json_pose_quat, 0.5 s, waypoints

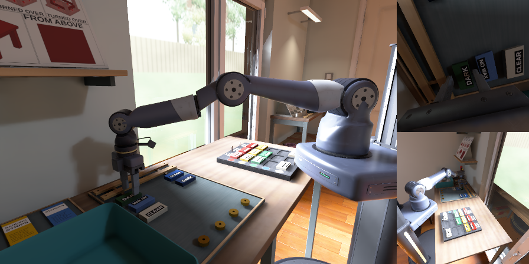R 747 -65 47, 0 -1 -100, -69 73 0, 48. Base. Camera 603 598 395, -12 -96 -24, -99 13 -1
{"arm": {"position": [0.747, -0.065, 0.047], "rotation": [0.002, 0.370, -0.929, 0.002], "gripper": 0.048}, "base": [0.000, 0.000, 0.000]}

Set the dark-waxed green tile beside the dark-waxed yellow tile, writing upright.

{"arm": {"position": [0.748, -0.065, 0.029]}}
